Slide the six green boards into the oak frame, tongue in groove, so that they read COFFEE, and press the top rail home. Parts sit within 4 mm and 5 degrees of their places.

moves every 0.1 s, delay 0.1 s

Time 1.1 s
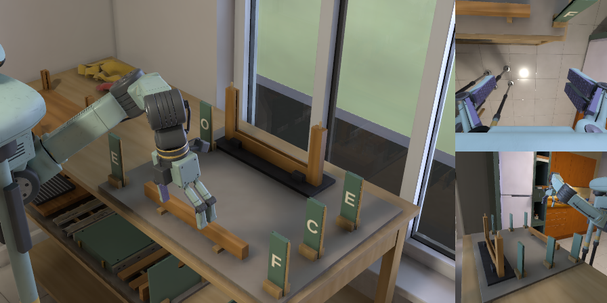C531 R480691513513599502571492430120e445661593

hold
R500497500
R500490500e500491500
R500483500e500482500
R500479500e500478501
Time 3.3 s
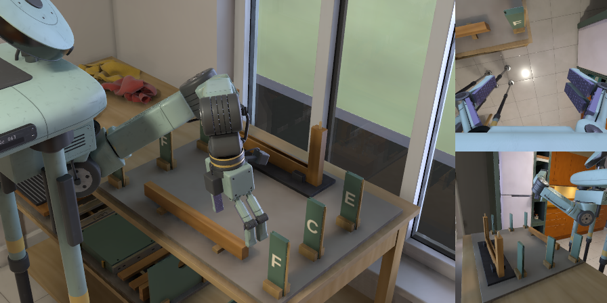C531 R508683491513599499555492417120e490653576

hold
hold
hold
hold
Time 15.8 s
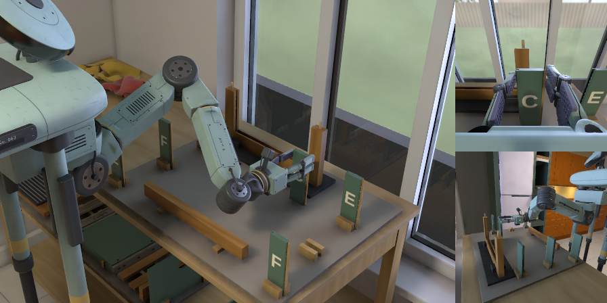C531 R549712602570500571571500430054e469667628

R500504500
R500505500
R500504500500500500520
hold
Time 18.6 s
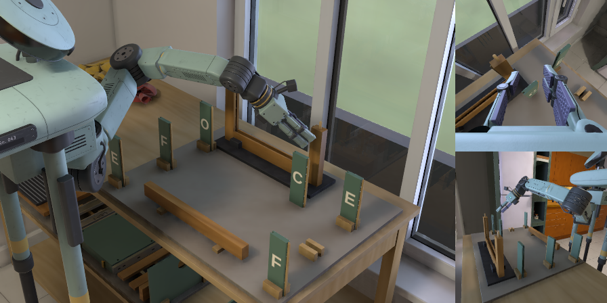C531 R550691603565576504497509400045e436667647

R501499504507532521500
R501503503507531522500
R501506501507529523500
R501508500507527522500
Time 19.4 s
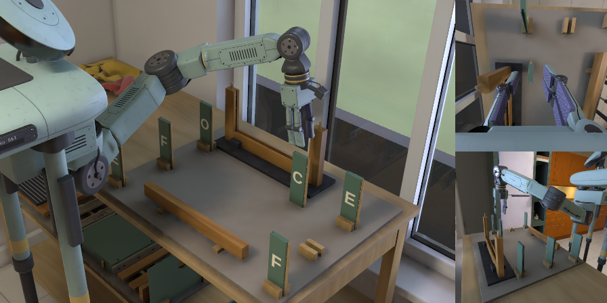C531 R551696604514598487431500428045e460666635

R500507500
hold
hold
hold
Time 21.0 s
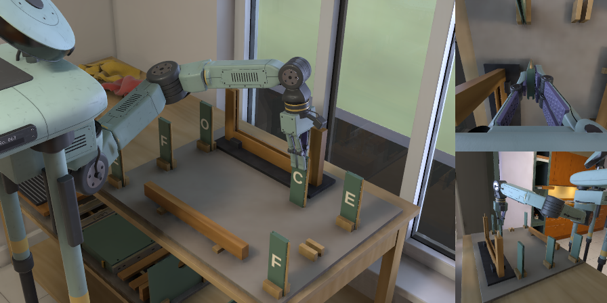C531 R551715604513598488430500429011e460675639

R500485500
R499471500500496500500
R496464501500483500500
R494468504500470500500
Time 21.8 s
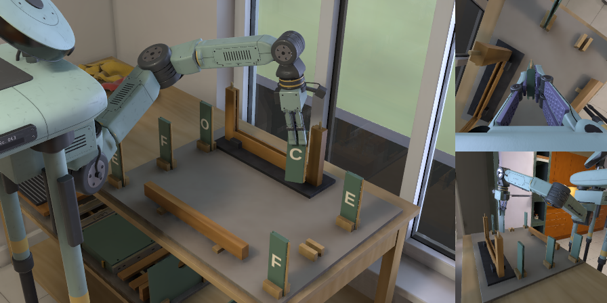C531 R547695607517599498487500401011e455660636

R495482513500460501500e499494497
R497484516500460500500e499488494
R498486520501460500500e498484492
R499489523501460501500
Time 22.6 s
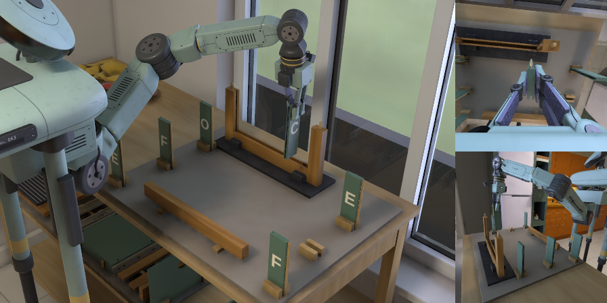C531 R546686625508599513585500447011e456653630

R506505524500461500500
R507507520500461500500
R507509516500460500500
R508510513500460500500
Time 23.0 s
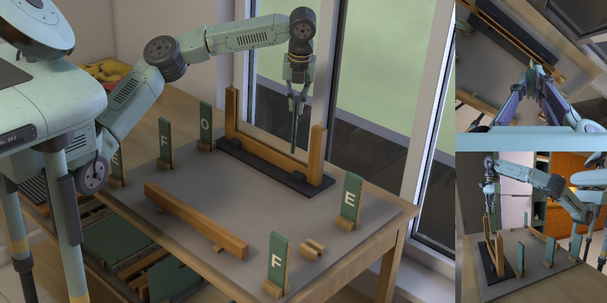C531 R548688633500599514600501493011e461653627

R508512510500460500500
R508512507500460500500
R508513504501463500500
R507512503501468500500
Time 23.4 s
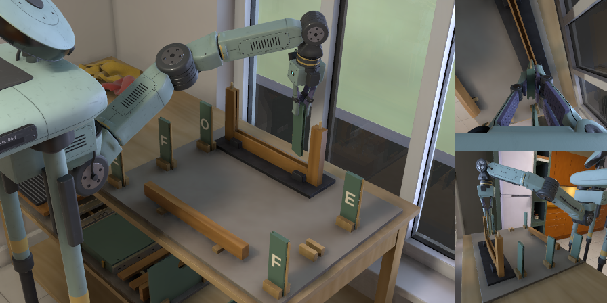C531 R552694637492599511585501553011e470657621

R505513501500478500500
R503513501500487499500
R501511500
R500507500
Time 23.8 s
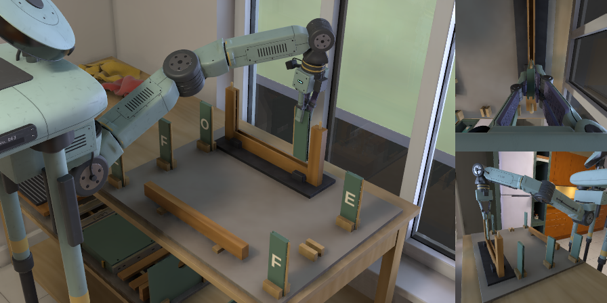C531 R553698637490599510571500570011e473660620

hold
hold
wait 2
R500502500500499500500
R501504500
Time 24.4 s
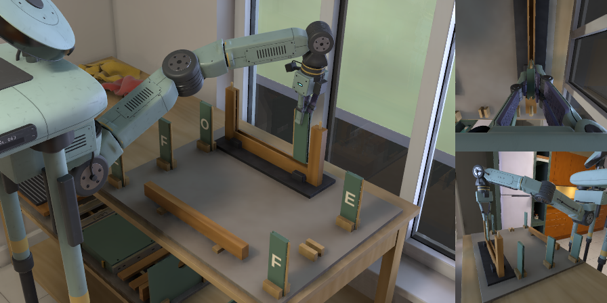C531 R553700637490599510571500571011e472660621

R501506500
R500506500
R500506499
R501506499499500500500
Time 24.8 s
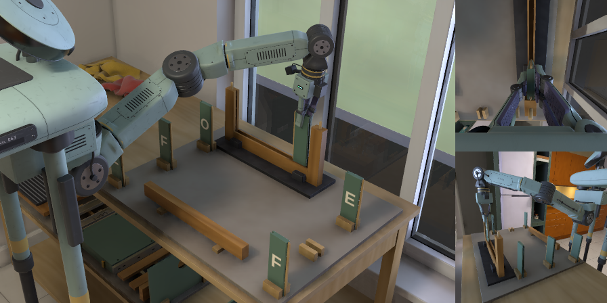C531 R554702637490599510571500571011e472661622

R502505498
R503504497
R503502496501500501500
R504501496
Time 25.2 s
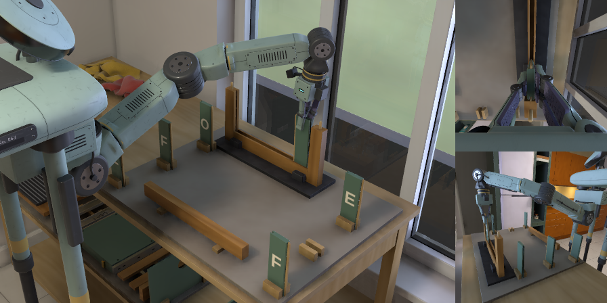C531 R555704636490599509571501571011e473662621

R504501495501500502500
R503501495501500502500
R502501496
R501500498500500501500
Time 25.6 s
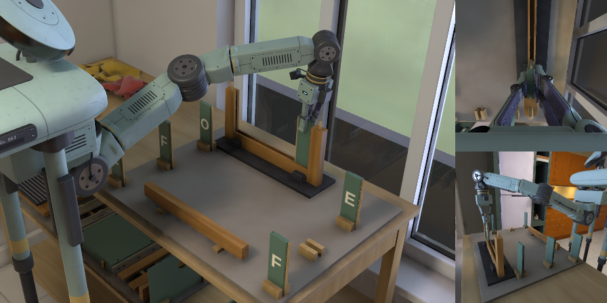C531 R556704635487599511571501571011e476663619

hold
hold
hold
R500500500499500500514
hold
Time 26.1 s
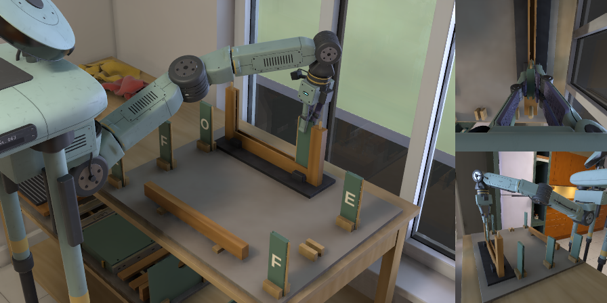C531 R556704634487599511571501571011e476663618

hold
hold
hold
hold
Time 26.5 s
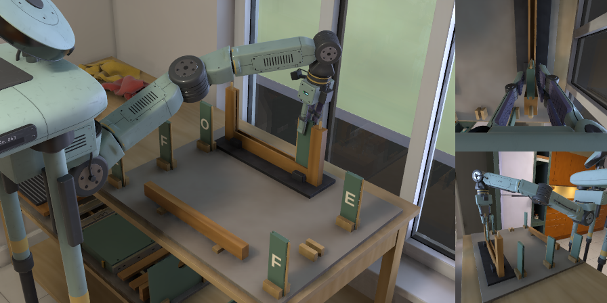C531 R556704634487599510571502571025e476663618

R500493500
R500479500
R496467504502500496520
R487461511505499488500
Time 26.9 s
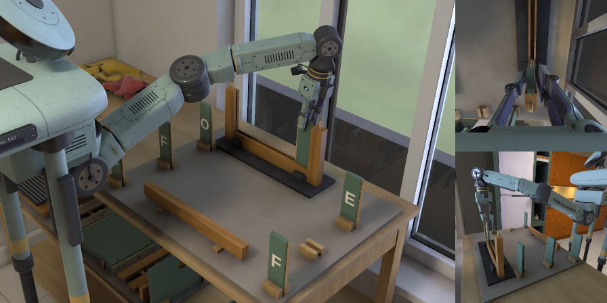C531 R556699634487599510571502571025e477662617

R478464519507499481500e437468541
R472473523508500477500e424479549
R471483523509501476500e422495549
R466486527510502474500e418513550
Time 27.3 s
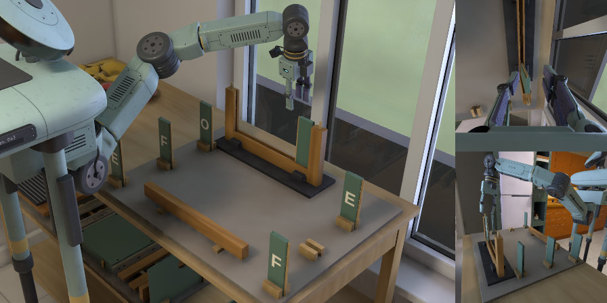C531 R547686642514597522567475570045e456652629

R458486531512504473500e416536550
R448491536511502480500e426548543
R444503535506498496500e448534524
R443515533501495514500e470510508
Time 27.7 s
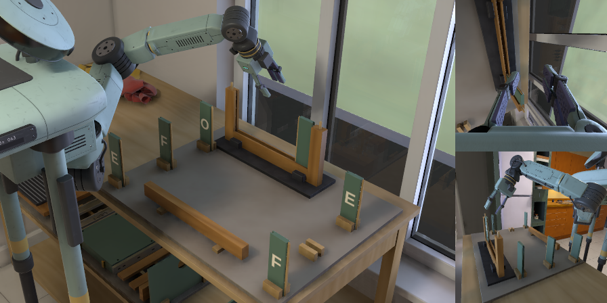C531 R529682654543583536557445561045e423663648

R442522532499493526500
R442523531497492533500e497480492
R442524530497492536500e504479490
R443521529497494536500e509485492
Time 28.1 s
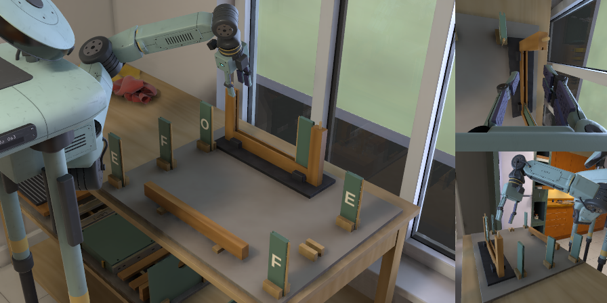C531 R505690667508593536566468568045e414663649

R450518525498497533500
R462516519498498526500
R478516511499499516500
R491513505500500508500
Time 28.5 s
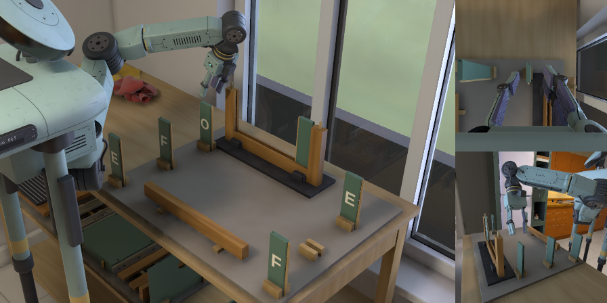C531 R487697676470590533570497571045e416659647

R498509501
R500505500
hold
hold
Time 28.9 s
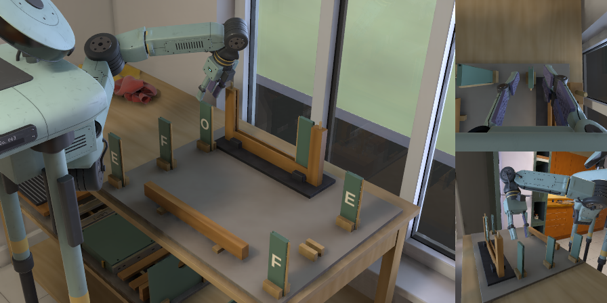C531 R486701676467588533571500571045e417660647

hold
R500509500
R500520500
R500531500
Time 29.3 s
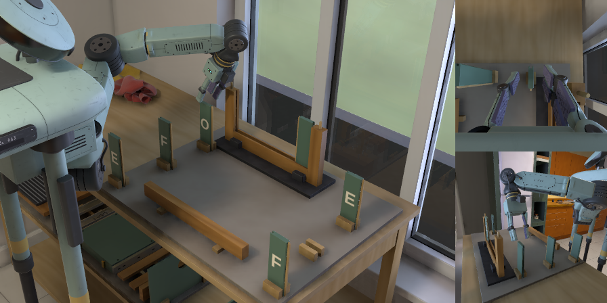C531 R485704677467588533570500571045e417661648

R500536499499500500460
R500531499499500500460
R500522500500500500460
R500511500500500500460
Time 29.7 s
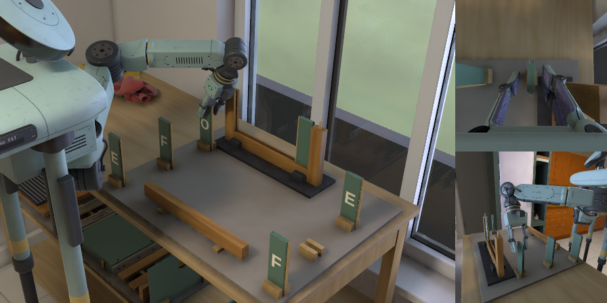C531 R485717676466588533570500571034e416667650

hold
hold
hold
hold
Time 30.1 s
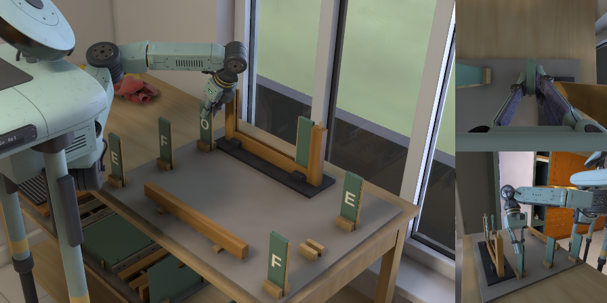C531 R485718676466588533570501571012e416667650

hold
R500486500
R500473500500502500500
R502465497500514500500
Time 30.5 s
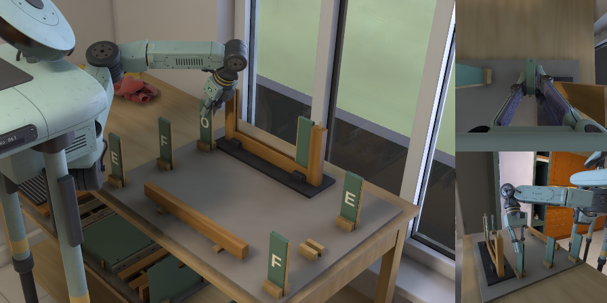C531 R486712676467588533571501570011e416665649

R503468495501527500500
R505471493501535500500
R506474492501537500500
R508478491500537500500e477499499
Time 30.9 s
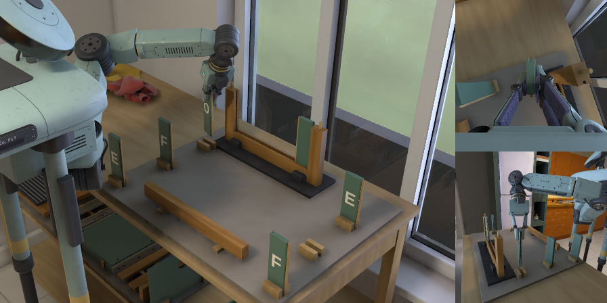C531 R487700674484588545594500533011e408659647

R511480491500537500500e478504501
R513482490500537500500e482507502
R516482489501538500500
R519485488500537500500
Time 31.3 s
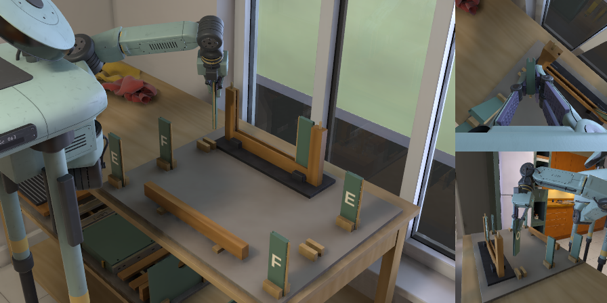C531 R492693670506588548599500487011e401660647

R522487487500537500500
R526490486500538500500
R529492486501538500500
R534495484501538500500
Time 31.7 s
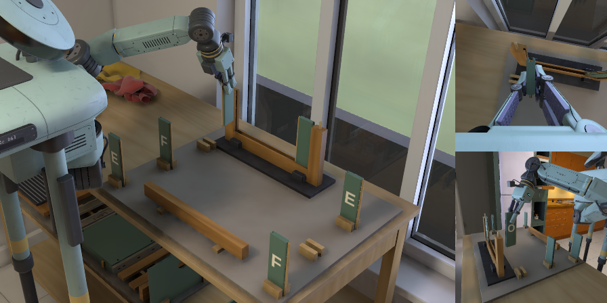C531 R503688664532588536574501433011e400667650

R538497482500538499500
R542500481500538499500
R545503481500538499500
R543506482501537499500
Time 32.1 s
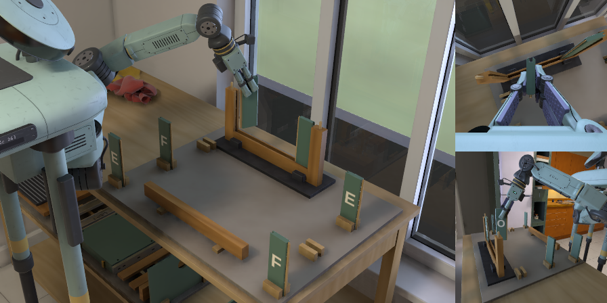C531 R518687658545587518536500407011e407672652

R540508483501537499500e539522503
R536509485500537499500
R534511485500538499500
R529513487500538499500
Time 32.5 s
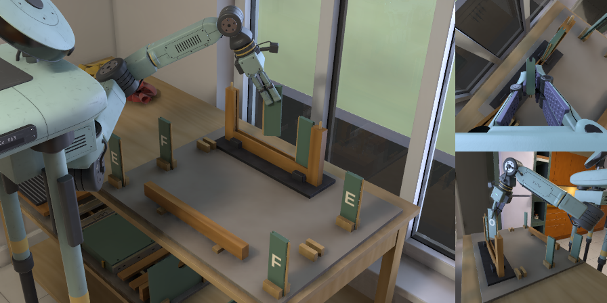C531 R534691651549587492483500401011e423680654

R523515489501536499500
R517515492501533499500
R512515495501527499500
R506514497500517500500
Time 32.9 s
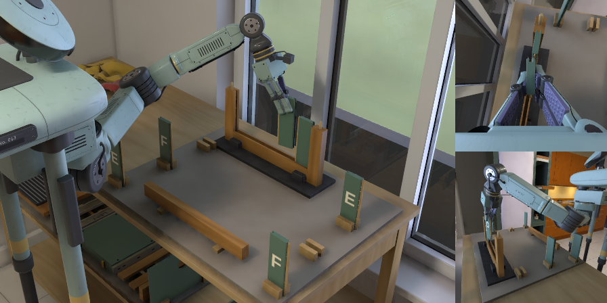C531 R544697647539587468435501424011e441686650

R502514499500509500500
R501511500
R500507500
hold
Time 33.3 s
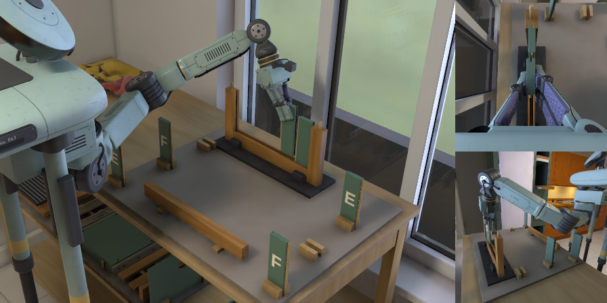C531 R544702647536587465429501429011e443689650

hold
hold
R500501500
R500504500
R500506500500501500500
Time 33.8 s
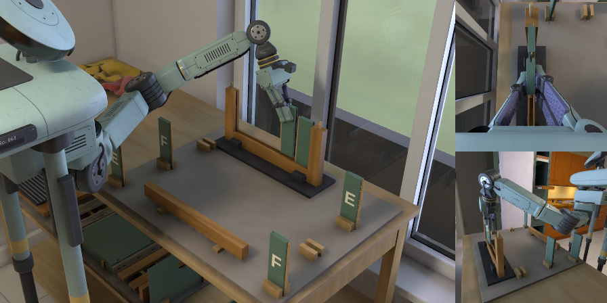C531 R544703647536587465429501429011e443689650

R500506500
R500506500
R500506499
R501505498499500501500
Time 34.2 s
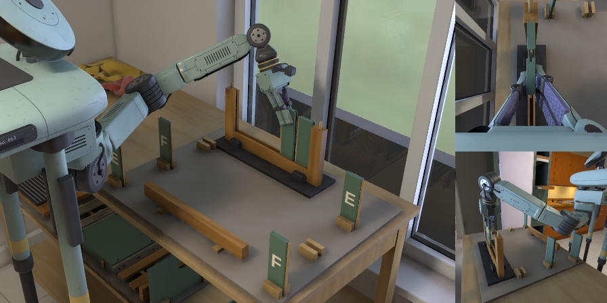C531 R544705646536587465429501430011e442691651

R502504497
R503502496500500501500
R503501496
R504501496501500501500
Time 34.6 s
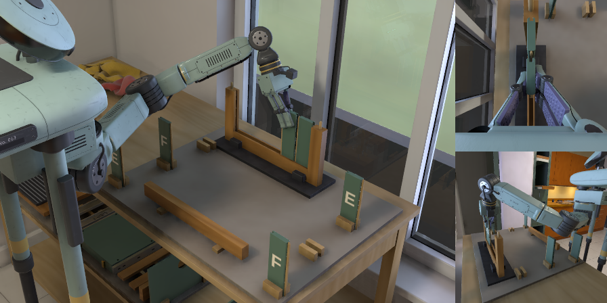C531 R545707645535587465429500430011e443691650

R504501496501500502500
R503501496
hold
R501500499500500500500
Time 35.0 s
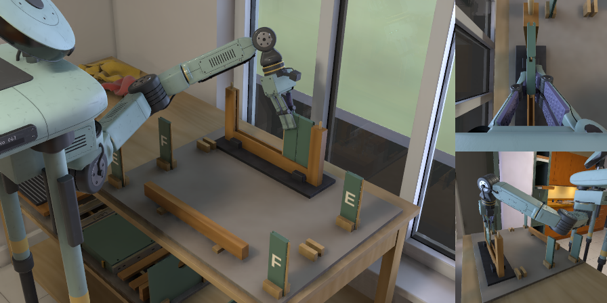C531 R547707644533588466429500430011e445690649

hold
hold
hold
R500501499500500500514
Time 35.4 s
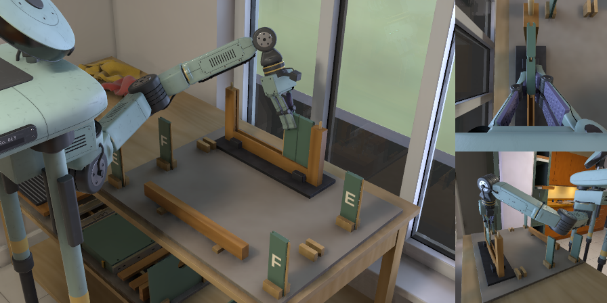C531 R547707644533588466429500430011e445690649

hold
R500500500
hold
R500497500
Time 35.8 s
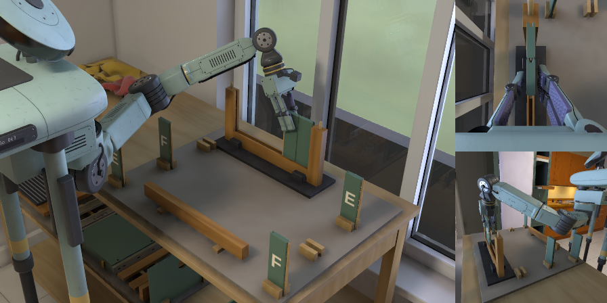C531 R547707644533588466429500430025e445690649

R500486500
R500471498502500499520
R501455491507499497500
R502447482513497494500
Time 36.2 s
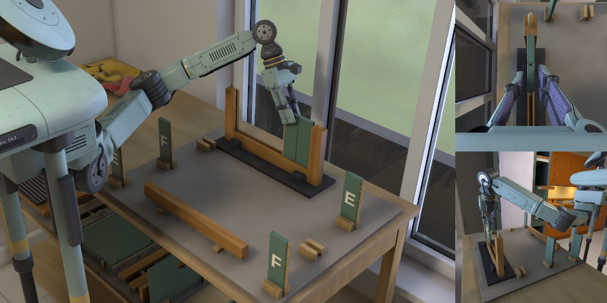C531 R547697642535589470429504430031e446683648

R503448469519495491500
R502455458522494489500e490467495
R501463448521495489500
R499470443517495491500
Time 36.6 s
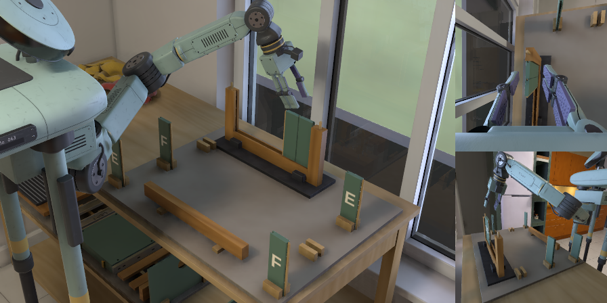C531 R548678626548588498437533430045e443669646

R495480439512496493500
R493489438507498495500e509483489
R491497435502500496500e520499491
R490504436498501498500e522504491
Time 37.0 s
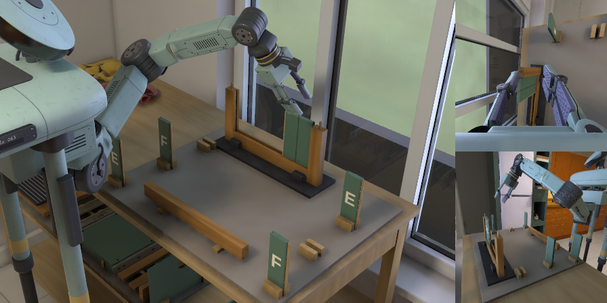C531 R546672604554583511443547433045e444661642

R488511437495501500500e520502490
R487513437494502501500e519499489
R487515436493502502500
R487518437492502505500
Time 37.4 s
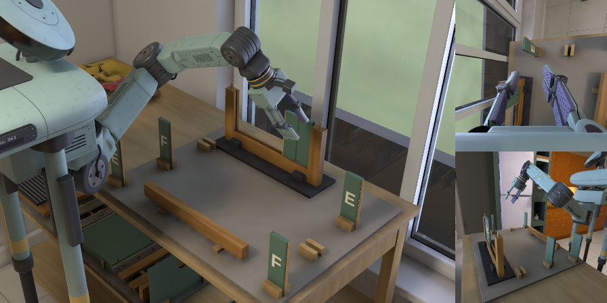C531 R542676578555583505442543431045e453662638

R488518438493501507500
R488519437493501509500
R488519437494501511500
R489520438494501514500e536500465
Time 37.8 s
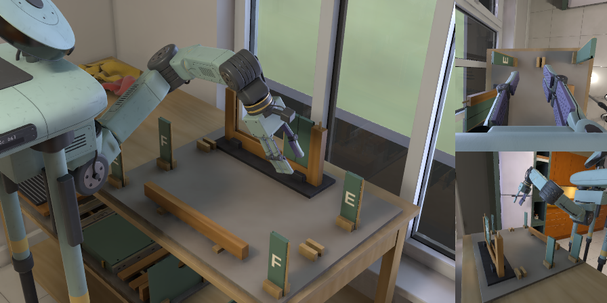C531 R537684552547588496438530428045e463660629

R489521438495502517500e539503458
R490523439496502519500e538506456
R491523447497502518500e532508459
R493522460498502515500e525511467
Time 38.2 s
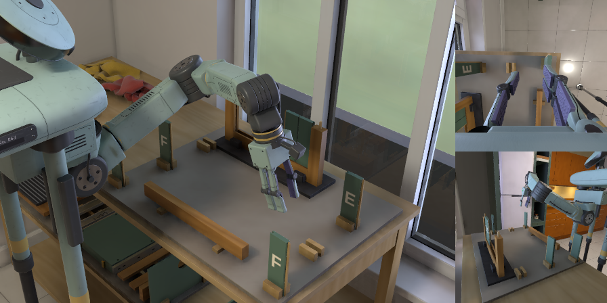C531 R533694524521597489431507428045e482661609

R496519478499502509500
R498516491499501504500
R499510499
R500506500
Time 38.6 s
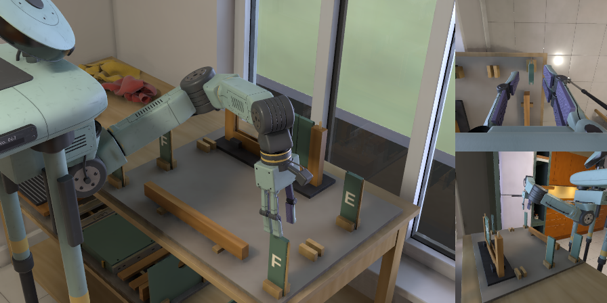C531 R531700518512599488430500429045e486664604

R501502500
R500501500
hold
hold
